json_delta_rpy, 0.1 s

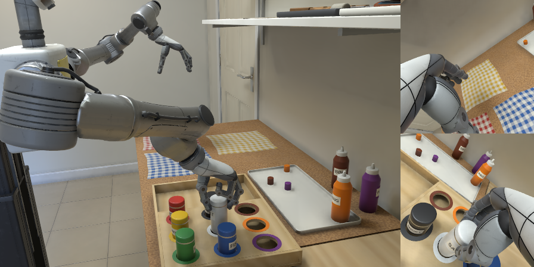R 484 -375 120, 2 2 -100, 100 0 2, 36, tips 14 23 134, 26 76 136, 7 75 135, -12 46 60. L 514 291 373, 0 0 -100, -100 0 0, 104, tips 9 10 133, 25 -112 135, 7 -113 135, -11 -113 131. Base. Camera 256 -1116 568, 23 92 -32, 97 -26 -4

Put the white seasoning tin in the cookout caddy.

{"right": {"position": {"x": -0.1, "y": 0.0, "z": -1.8}, "grip": 0.20}}
